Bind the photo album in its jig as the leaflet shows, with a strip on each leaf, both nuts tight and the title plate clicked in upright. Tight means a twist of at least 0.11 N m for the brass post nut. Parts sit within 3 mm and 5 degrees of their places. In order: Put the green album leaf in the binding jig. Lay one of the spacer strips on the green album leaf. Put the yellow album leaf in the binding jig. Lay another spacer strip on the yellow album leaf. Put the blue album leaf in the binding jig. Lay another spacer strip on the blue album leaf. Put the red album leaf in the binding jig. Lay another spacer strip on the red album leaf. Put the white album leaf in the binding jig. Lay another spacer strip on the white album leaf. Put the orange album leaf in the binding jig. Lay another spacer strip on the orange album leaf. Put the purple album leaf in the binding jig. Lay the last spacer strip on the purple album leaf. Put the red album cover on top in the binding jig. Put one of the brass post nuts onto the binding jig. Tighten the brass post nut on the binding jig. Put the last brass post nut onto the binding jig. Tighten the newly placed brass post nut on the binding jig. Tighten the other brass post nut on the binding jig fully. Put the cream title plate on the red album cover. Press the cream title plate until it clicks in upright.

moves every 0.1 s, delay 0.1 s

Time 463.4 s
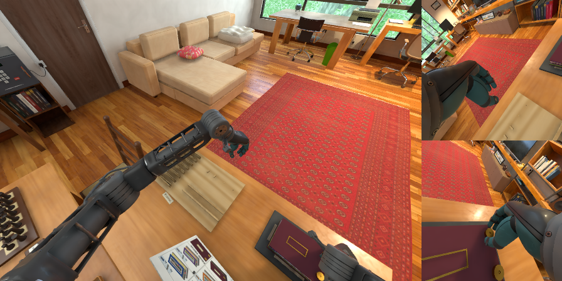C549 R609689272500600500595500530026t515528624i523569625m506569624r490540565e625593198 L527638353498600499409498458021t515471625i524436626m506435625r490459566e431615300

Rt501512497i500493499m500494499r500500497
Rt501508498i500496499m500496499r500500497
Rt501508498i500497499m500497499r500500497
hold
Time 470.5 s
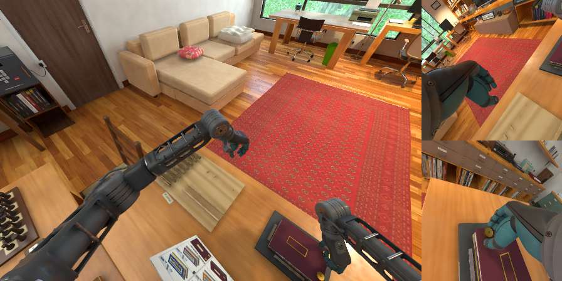C549 R608689273499600500526501403031t515524625i523570625m506570626r490540566e615606218 L527638353498600499409497458021t515471625i524436626m506435625r490459566e431615300

hold
R500501500
R500502500
hold
R500501500
R500501500
R500502500
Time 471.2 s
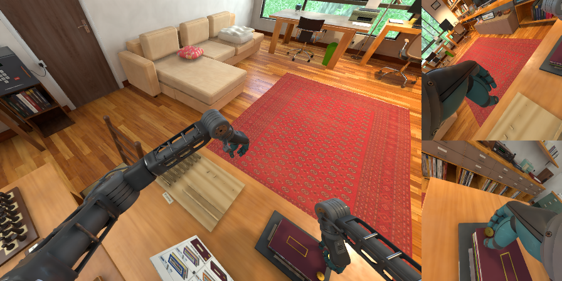C549 R608690273499600501526501403030t516524625i523570625m506570626r490540566e614606218 L527638353498600499409497458021t515471625i524436626m506435625r490459566e431615300

hold
R501501500
R501501500t499502500m500498500
R500501500t500504499i500499500m500498499
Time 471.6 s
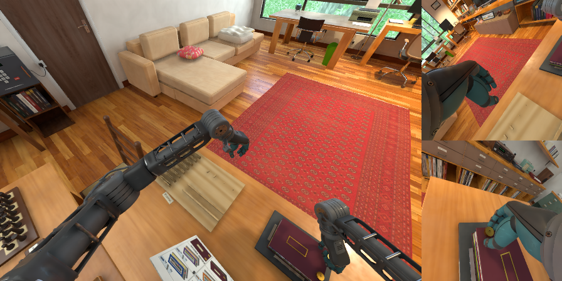C549 R608690273499600501526501403030t516524625i523570625m506570626r490540566e614606218 L527638353498600499409497458021t515471625i524436626m506435625r490459566e431615300

Rt500508498i500497499m500496498r500500498
Rt500504499i500498500m500498499r500501500
Rt501512497i500494499m500494499r500501498
Rt500500501i500497500m500497501r500500501
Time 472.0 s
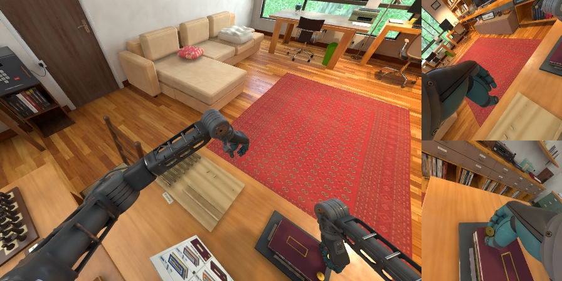C549 R608691273499600501526501403022t515530623i523568625m506566624r490540565e614606218 L527638353498600499409497458021t515471625i524436626m506435625r490459566e431615300

Rt500495501i500501500
Rm500497501
Rm500496500
Ri500501500m500496500
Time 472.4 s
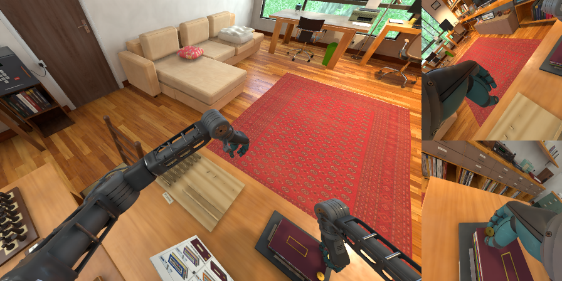C549 R608690273499600500526501403022t515528624i523568625m506563625r490540566e614606218 L527638353498600499409497458021t515471625i524436626m506435625r490459566e431615300

Rt500507499i500498500m500497499
Rt501519495i499492498m500493496r500500498
Rt503529490i499486497m500488494r500500497
Rt502522492i499489497m500489495
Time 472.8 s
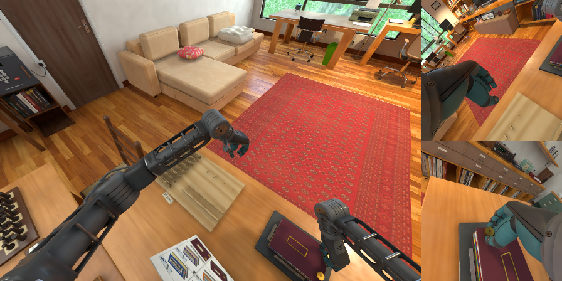C549 R608691273499600501526501403016t515532623i523566625m506560624r490540565e614606218 L527638353498600499409497458021t515471625i524436626m506435625r490459566e431614300

Rt501517494i499490497m499491496r500500497
Rr500500497
hold
R500500500t502517494r500500497
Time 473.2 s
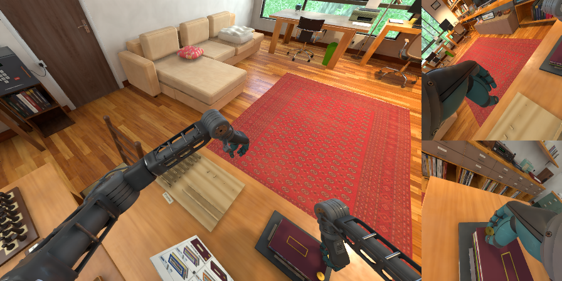C549 R608691273499600500526501403014t515533623i524566625m505559624r490540561e614606218 L527638353498600499409497458021t515471625i524436626m506435625r490459566e431614300

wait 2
Rm500492497r500501498
Rt501511497i499494499m500495499r500501499
Rt500502500i500499500m500499500r500500501
Rt500498500i500502500m500502500
Rt500496500i500504500m500504500
Rt500494500i500506500m500509500r500500501
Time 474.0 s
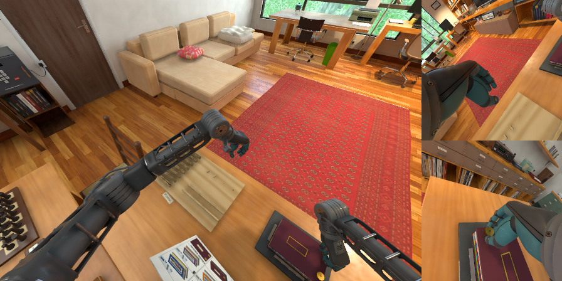C549 R608690273499600500526501403018t515531624i524567625m505560625r490541559e614606218 L527638353498600499409497458021t515471625i524436626m506435625r490459566e431615300

Rt500493500i500505500m500511500r500499504
Ri500501500m501507500r500499505
Ri500498500r500500505
R500500500i500498500
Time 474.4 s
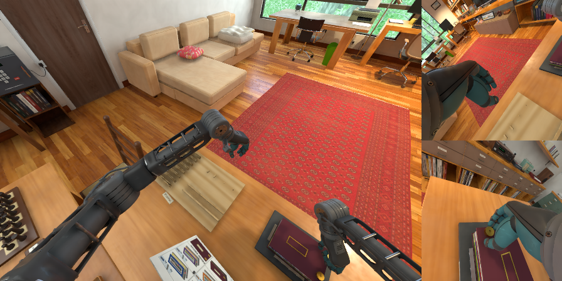C549 R608691273499600501526501403032t515524624i524572625m506570625r490540563e614607218 L527638353498600499409497458021t515471625i524436626m506435625r490459566e431615300

R501500500r500500502
R502500500t500501500r500500501
R502500500t500506500i500498500m500498500r500500499
R502500500t500500501i499500500m500500501r500500501
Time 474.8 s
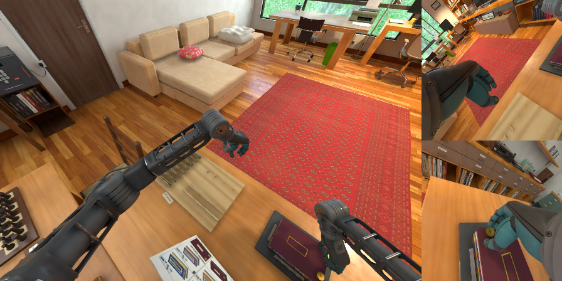C549 R609691273499600500526501403031t515524624i524570625m506570625r490540566e614606218 L527638353498600499409497458021t515471625i524436626m506435625r490459566e431615300

Rt500506499i499496499m500496499r500500499
Rt500498500i500500501m500500501r500500501
Rt500498500i501500500
Rm500502501
hold
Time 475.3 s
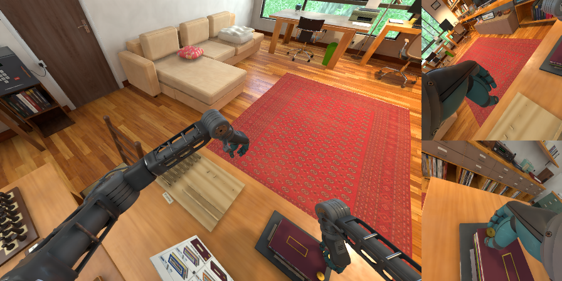C549 R609691273499600501526501403027t515526624i524569625m506568625r490540566e614606218 L527638353498600499409497458021t515471625i524436626m506435625r490459566e431615300

Rt500504500i500496500m500495500
hold
Rm500495500
Rt500503500i500496500m500494499
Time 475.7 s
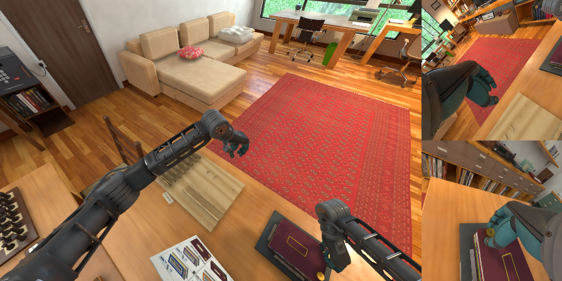C549 R609691273499600500526501403022t515528624i524565625m506565626r490540566e614606218 L527638353498600499409497458021t515471625i524436626m506435625r490459566e431615300

Rt500503500i500496500m500499499
Ri500498500
Rt500509498i499496499m500496499r500500499
Rt502519493i498491496m500489496r500500497
Rt502520493i498490496
Rt502520493i498489497m499489496r500500497
Ri498489497r500500497
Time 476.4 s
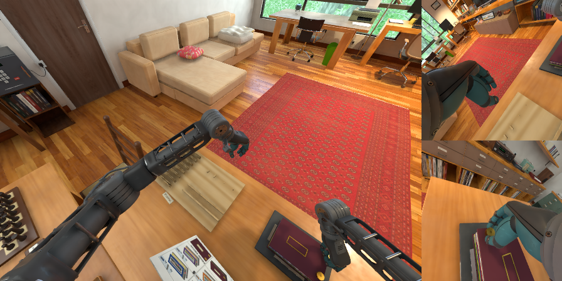C549 R609691273499600501526501403016t515532624i524563625m507562625r490540563e614606218 L527638353498600499409497458021t515471625i524436626m506435625r490459566e431615300

hold
Rr500500497
hold
Rr500501497
R500500500500504500500
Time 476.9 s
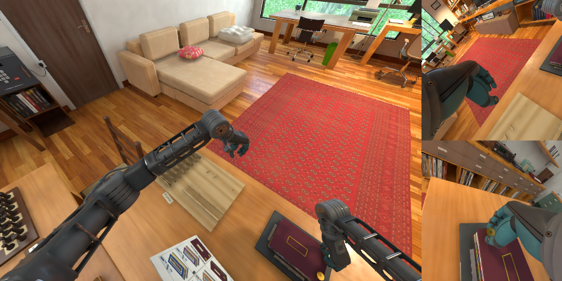C549 R609691273500600500526501403015t515531624i524563625m505561625r490540559e614606218 L527638353498600499409497458021t515471625i524436626m506435625r490459566e431615300

R500500500500512500500
R499500500500518500500r500501498
R499500499500520500500
R500500499500520501500
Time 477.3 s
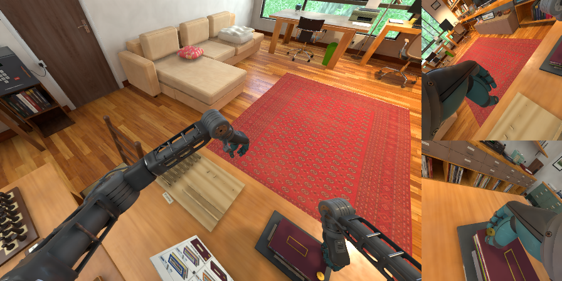C549 R609691273500600500508500400015t515531624i524563625m505560625r490542557e614607218 L527638353498600499409497458021t515471625i524436626m506435625r490459566e431615300

R500500500500520501500m500491496r500501499
R499500500500520500500t503523492i498488496m500490496
R499500500500520500500
R500500499500520500500t505525491i498487496m500489495
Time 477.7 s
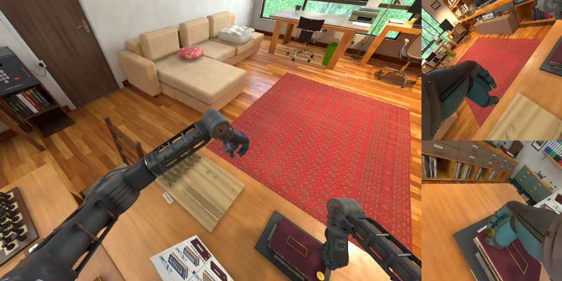C549 R609691273500600500479500402015t513532624i524563625m506560625r490543555e613609218 L527638353498600499409497458021t515471625i524436626m506435625r490459566e431615300

R500500499500520500500t506526489i497486495m500488494
R500500499500520500500t507529488i497486495m500487494
R500500500500520500500t508529488
R500500499500517500500
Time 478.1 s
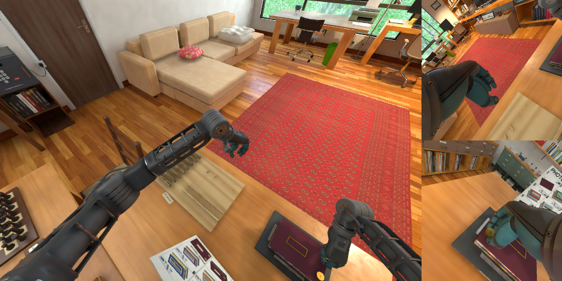C549 R609690273500600500452500412014t511532624i524561625m507560625r490543555e614610216 L527638353498600499409497458021t515471625i524436626m506435625r490459566e431615300

R500500500500512500500t510529488
R500501500500509500500
R500501500500507500500
R500500500500499500500t512529488m498486493
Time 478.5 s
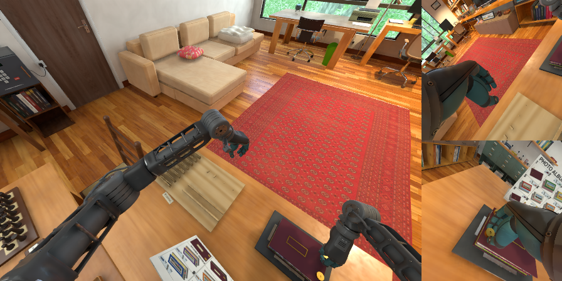C549 R609690273500600500438500422014t510532623i524561625m507561625r490543555e614610214 L527638353498600499409497458021t515471625i524436626m506435625r490459566e431615300

hold
Rt513529488
Ri497485494m500492496
hold
Rt509524491i497486495m500495498
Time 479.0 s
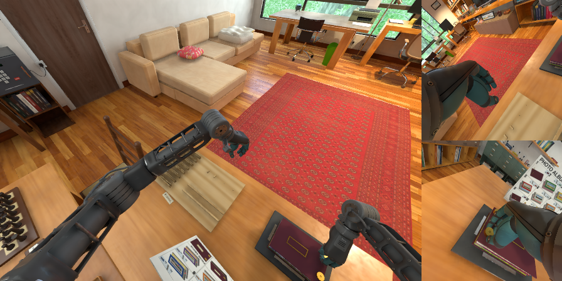C549 R609690273499600500440500420012t513532623i524563625m506556623r490543555e614610215 L527638353498600499409497458021t515471625i524436626m506435625r490459566e431615300

R501500498500498500500t504511497i499494498m500498499
R501500498500495500500t500499500i500501500m500501500
R501500498500495500500t500497500i500503500m500502500
R501499499t500496500i500504500m500504500
R502497499t501492500i500509500m500512501r500499504
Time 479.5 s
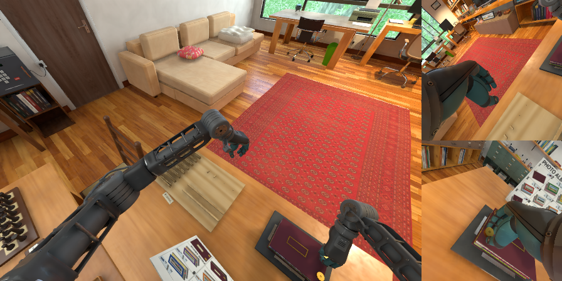C549 R609690273499600500444500417016t513530624i524564625m505558623r490543555e614610215 L527638353498600499409497458021t515471625i524436626m506435625r490459566e431615300

R501494499t502492500i500506500m501514501r500497506
R500490500t502495500i500503500m501511501r500498508
R500487501t501499501m501504501
R500486501m500499500r500500504
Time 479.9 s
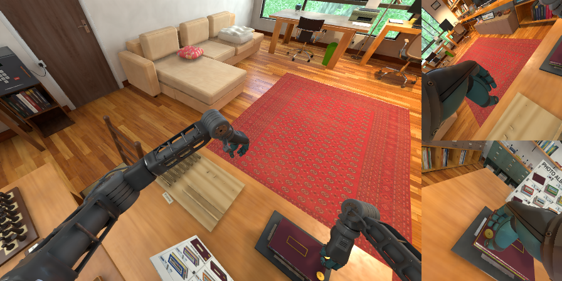C549 R609688273499600500444500417034t514522624i524572625m506571625r490540561e615609214 L527638353498600499409497458021t515471625i524436626m506435625r490459566e431615300

R500487500m500498500r500500503
R500492500t501501500m500499500
R500497500
hold
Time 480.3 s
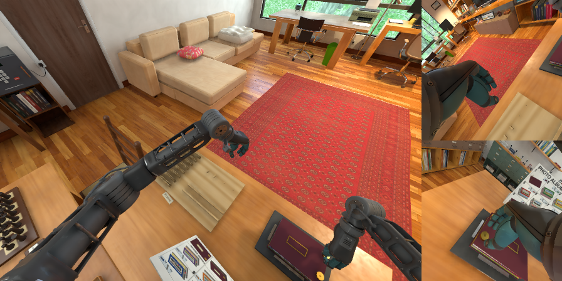C549 R609683273500600500444500417033t514522625i524571625m506571625r490540566e616607213 L527638353498600499409497458021t515471625i524436626m506435625r490459566e431615300

hold
R500504499i500499500
R500507499
R500509499
R500509500
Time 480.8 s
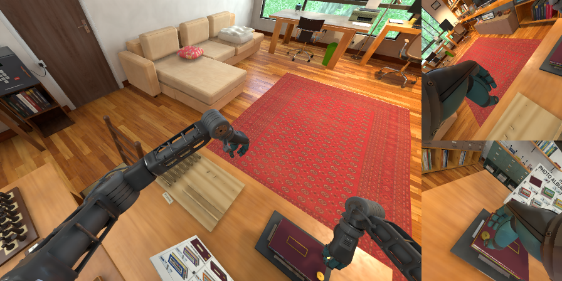C549 R609684273499600500444500417032t515523625i524570625m506571625r490540566e616608213 L527638353498600499409497458021t515471625i524436626m506435625r490459566e431615300

R500510499
R500509499
R501509499500499500500
R501508499500495500500
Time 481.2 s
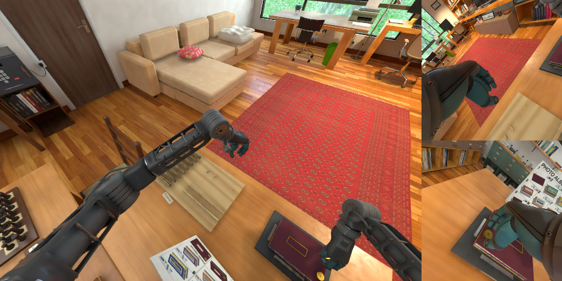C549 R609688272499600500444500417032t515523624i524570625m506571625r490540566e615609214 L527638353498600499409497458021t515471625i524436626m506435625r490459566e431615300

R500505500500481500500
R500502500500466500500
R499500501500457500500
R499500500500455499500t499500500
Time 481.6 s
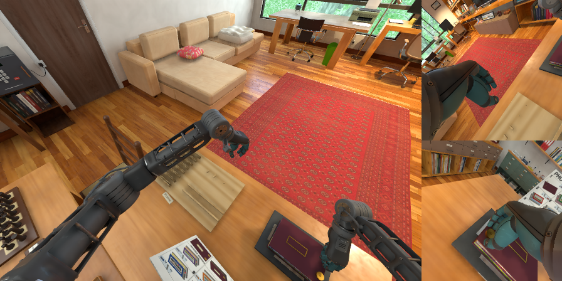C549 R609691272499600500468500405032t516523624i524570625m506571625r490540566e614609217 L527638353498600499409497458021t515471625i524436626m506435625r490459566e431615300

R500500500500454499500
R500500500500457500500
R500500500500472500500
hold
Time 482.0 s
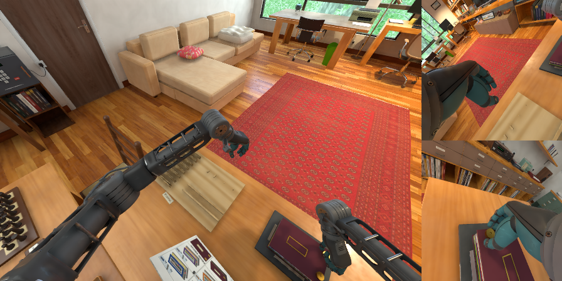C549 R609691272499600500531501405032t515524624i524570625m506571625r490540566e615606217 L527638353498600499409497458021t515471625i524436626m506435625r490459566e431615300

hold
hold
Rt500505500i500496500m500495500
hold
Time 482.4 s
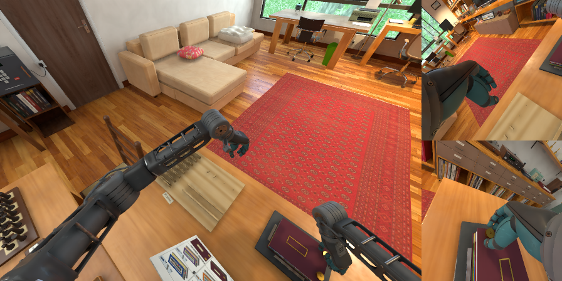C549 R609691272500600500540501408032t515524624i524570625m506571625r490540566e615606217 L527638353498600499409497458021t515471625i524436626m506435625r490459566e431615300

Rt500505500i500495500
Rt500505500i500495500m500495500
Rt500505500i500495500
Rt500500499i500495500m500495500
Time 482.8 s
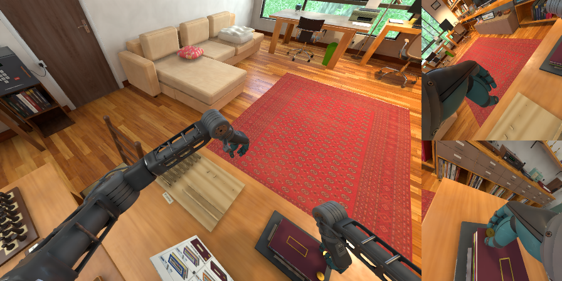C549 R609691272500600501540501408021t515528625i524564625m506564625r490540566e615606217 L527638353498600499409497458021t515471625i524436626m506435625r490459566e431615300

Rt500499499i499500500m500495500
Rm500495500
Rt500501500i500499500m500500499
Rt501513497i500493498m500496498r500500499
Rt503525492i499487496m499491495r500500497
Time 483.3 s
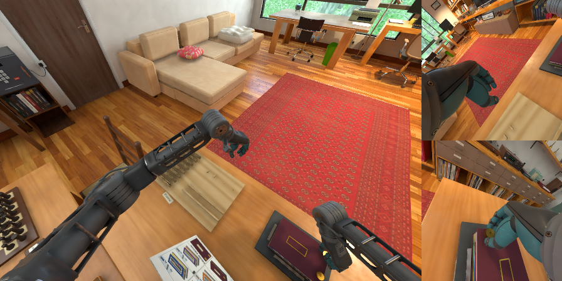C549 R609691272500600500540500408020t515527624i523563626m506560625r490540566e615606217 L527638353498600499409497458021t515471625i524436626m506435625r490459566e431615300

Rt503527491i498486495m499488495
Rt503526491i497486495r500500497
Ri497485495m500489495r500500497
Rt503527490m500489495
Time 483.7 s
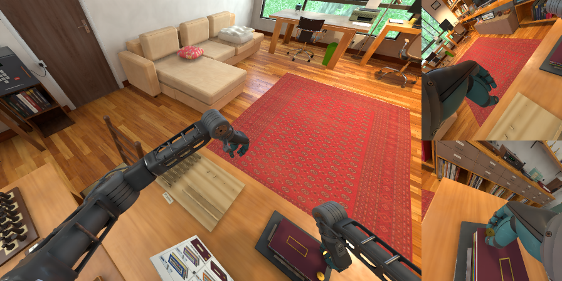C549 R609691272500600500540501408015t515530624i524561625m506559624r490540563e615606217 L527638353498600499409497458021t515471625i524436626m506435625r490459566e431614300

Rr500500497
Rt504528489i497485494m499488495r500501497
Rt504529489i497484494
Rt504529488m499488494r500501498
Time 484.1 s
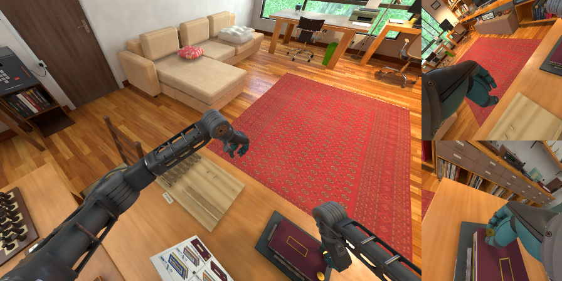C549 R609691272500600500540501408015t514530624i524561626m506559625r490541559e615606217 L527638353498600499409497458021t515471625i524436626m506435625r490459566e431615300

R501500500r500501498
hold
hold
R501500500500508500500r500501499
R501500500500516500500
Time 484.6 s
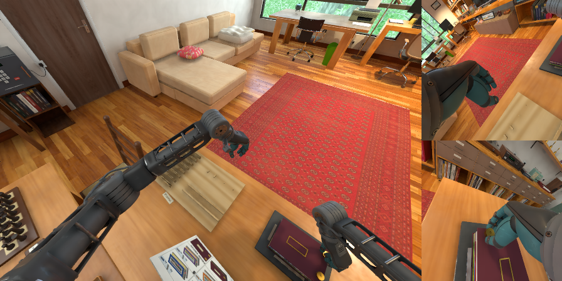C549 R609691272500600500539501408014t514530624i524561625m506558625r490542556e615606217 L527638353498600499409497458021t515471625i524436626m506435625r490459566e431615300

R501500499500520500500
R501500499500520500500
R500500499500520500500t509529488m500486493
R500500499500519501500
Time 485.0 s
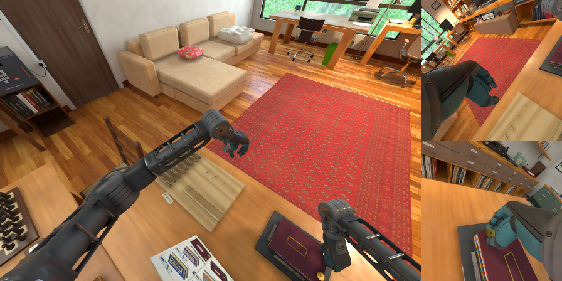C549 R610691272500600500512500401014t509530623i524559625m506560625r490543556e614607217 L527638353498600499409497458021t515471625i524436626m506435625r490459566e431615300

R500500500500515501500t512529488
R500500500500510500500
R501500500500508500500t514530488
R501500500500498500500
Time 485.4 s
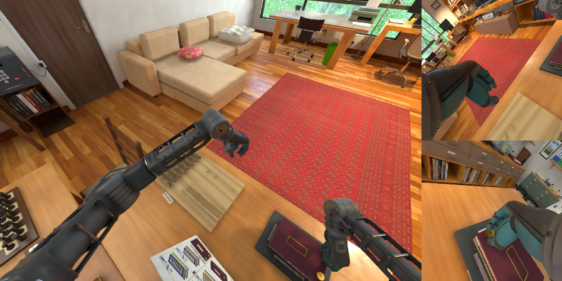C549 R609691272500600500493500400013t508531623i524559625m507560625r490543556e614608218 L527638353498600499409497458021t515471625i524436626m506435625r490459566e431615300

R501500500t515529488
hold
Rt515530488i496484494
hold
R502500500500502500500
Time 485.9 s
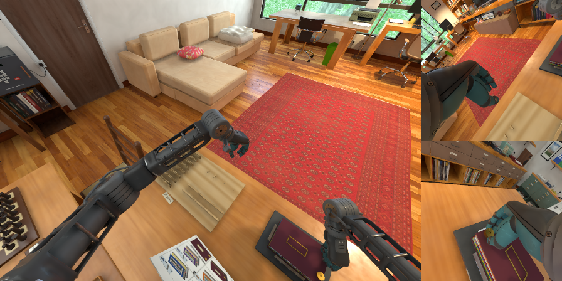C549 R609691272499600500496500400013t510531624i524560625m507558624r490543556e613608218 L527638353498600499409497458021t515471625i524436626m506435625r490459566e431615300

R502500499500507500500
R502500499500512500500t515530487i496483492m499488494
R502500499500514500500
R502500499500513500500
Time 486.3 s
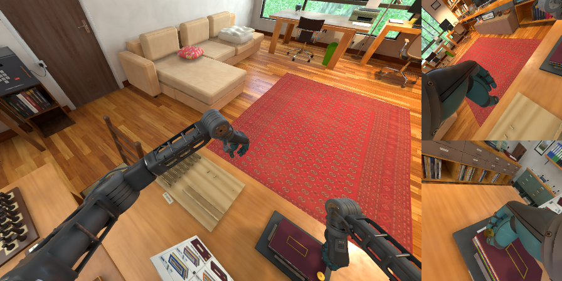C549 R609691272499600500485499401013t511531624i524560625m507557624r490543556e613609218 L527638353498600499409497458021t515471625i524436626m506435625r490459566e431615300

R503500499500508500500t516530487m498490495
R503500499
hold
Rt517530487i497481493m500492496
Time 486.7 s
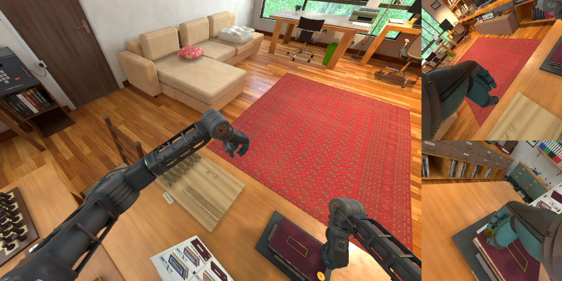C549 R609691272499600500477499403012t511531623i524561625m505556623r490543556e613609217 L527638353498600499409497458021t515471625i524436626m506435625r490459566e431615300

hold
hold
R501500499500500500500t517530487i495480492
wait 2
Rm501495498
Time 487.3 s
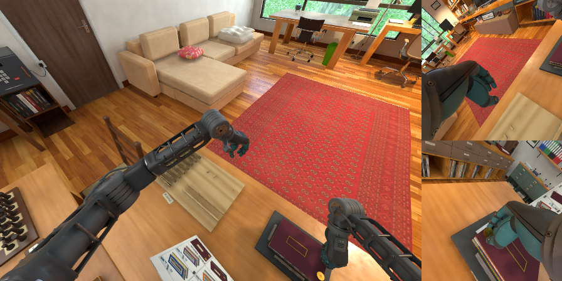C549 R608690273498600500477499403011t514531624i522562626m505553622r490543556e613609218 L527638353498600499409497458021t515471625i524436626m506435625r490459566e431615300

Rm501501501
Rt512529487i499479491m501504503
R506500497500500499500t508520493i500486495m500502501
R507500497500497499500t502505499i500496499m500499499
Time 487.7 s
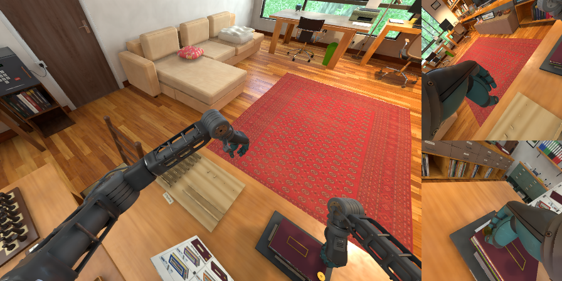C549 R608690273498600500477499403010t516532624i521562626m506551622r490543556e613609218 L527638353498600499409497458021t515471625i524436626m506435625r490459566e431615300

R508500497500495499500t500498500i499501500m500499498
R507500497t500497500i499504500m500502499
R507499497t501495500i500507500m500509501r500500501
R506496498t501492500i502511500m500518503r500498505
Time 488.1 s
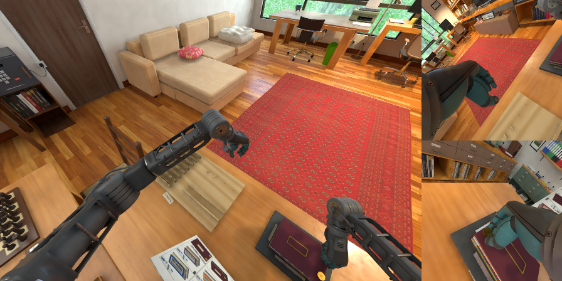C549 R608690273498600500482499402015t515528624i521564625m506552621r490543556e613609218 L527638353498600499409497458021t515471625i524436626m506435625r490459566e431615300

R505492498t501492500i502511500m500521504r500497506
R501488500t500495500i502503500m500517503r500498507
R499486501t499500500i501498500m500505501r500499505
R500486501t499502500m500498500r500500504
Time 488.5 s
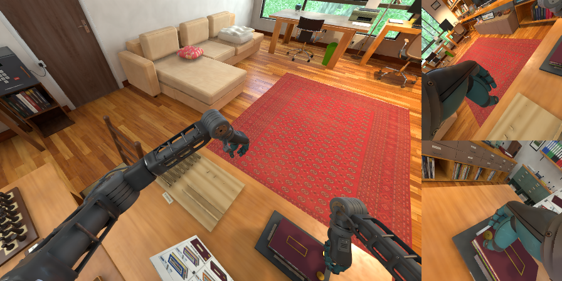C549 R609687272499600500481500402039t516520624i523574626m506575625r490540563e614608217 L527638353498600499409497458021t515471625i524436626m506435625r490459566e431614300

R500489500i501498500
hold
hold
R500500500
